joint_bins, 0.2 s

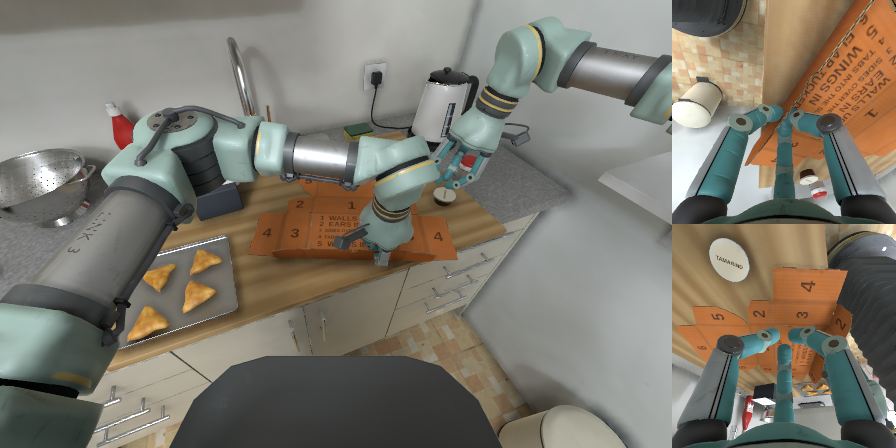R joints 108 41 -105 80 -95 97 37, 568 -235 171, 0 23 -97, -87 49 11, 12, tips 0 -14 147, 12 7 146, -12 7 147. L joints 93 1 -94 99 -131 105 125, 445 -88 82, 18 0 -98, 50 86 9, 0, tips 0 7 146, 8 -4 147, -6 -2 145. Torso joints 403. Base. Head 0 47. Camera 106 -2 528, 68 0 -73, 0 -100 0

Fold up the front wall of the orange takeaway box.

126 125 129 129 128 126 132 25 128 126 128 130 129 128 126 129 128 128 128 128 128 128 128 128 37 128 129 128 129 127 129 127 127 129 128 128 128 128 128 128
